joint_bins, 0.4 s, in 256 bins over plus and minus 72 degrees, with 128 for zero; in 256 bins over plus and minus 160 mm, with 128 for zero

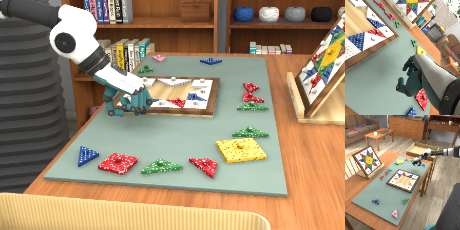R joints -8 65 72 79 -37 -15, 376 -651 52, 0 1 -100, 99 -13 0, 11, tips 18 28 107, 18 65 108, 6 44 74, -10 41 66, -22 39 60. Torso joints 361. Base. Camera 332 -1500 414, 15 91 -39, 98 -18 -3

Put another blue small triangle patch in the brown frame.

110 141 114 163 142 115 31 128 128 128 128 128 128 128 128 128 128 128 128 128 128 128 128 128 128 128
